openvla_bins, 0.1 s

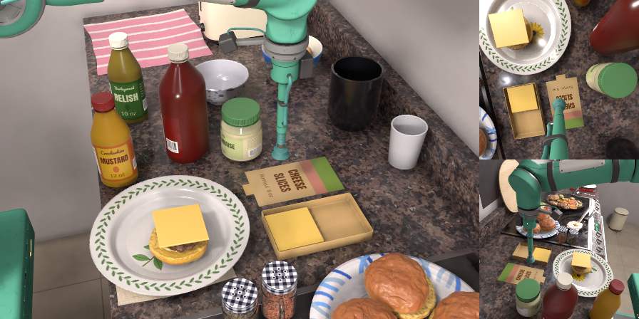R 74 -9 964, 1 77 64, -26 -62 74, 40. Camera 704, -2 -76 -65

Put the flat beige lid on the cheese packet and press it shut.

134 131 137 128 128 128 255
